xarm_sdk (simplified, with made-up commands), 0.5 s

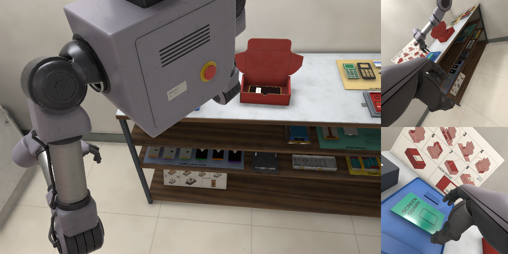R 476 -417 90, 0 0 -100, 66 -75 0, 83, tips 15 -2 124, 25 96 125, 5 96 125, -11 40 66, -27 38 59. L 268 201 173, 1 -11 -99, -11 99 -11, 50, tips 15 -15 124, 23 -79 125, 5 -79 125, -11 -40 66, -27 -38 59. Base. Camera -497 321 987, 56 -42 -71, -67 -74 -9
right.set_servo_cartesian([475.6, -416.8, 89.7, -180.0, 0.2, 41.4])
right.set_gripper_position(738)
right.move_thumb(14.8, -2.3, 124.1)
right.move_index(25.0, 96.0, 125.4)
right.move_middle(5.0, 96.2, 125.4)
right.move_ring(-11.3, 40.2, 65.9)
right.move_little(-27.1, 37.8, 59.2)
left.set_servo_cartesian([267.6, 200.7, 172.9, -173.9, -0.2, -173.8])
left.set_gripper_position(441)
left.move_thumb(15.0, -14.5, 124.3)
left.move_index(23.4, -79.4, 125.4)
left.move_middle(5.0, -79.3, 125.3)
left.move_ring(-11.3, -39.7, 66.3)
left.move_little(-27.0, -37.6, 59.4)
base.move(0.0, 0.0, 0.0)

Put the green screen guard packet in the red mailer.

right.set_servo_cartesian([487.1, -417.0, 75.3, -180.2, 0.0, 41.3])
right.set_gripper_position(735)
right.move_thumb(14.9, -2.2, 124.1)
right.move_index(24.7, 95.7, 125.3)
right.move_middle(5.0, 96.7, 125.4)
right.move_ring(-11.4, 40.2, 66.0)
right.move_little(-27.1, 37.7, 59.3)
left.set_servo_cartesian([267.1, 200.4, 172.8, -173.8, -0.3, -173.8])
left.set_gripper_position(443)
left.move_thumb(15.1, -14.3, 124.3)
left.move_index(23.6, -79.6, 125.4)
left.move_ring(-11.5, -40.5, 66.4)
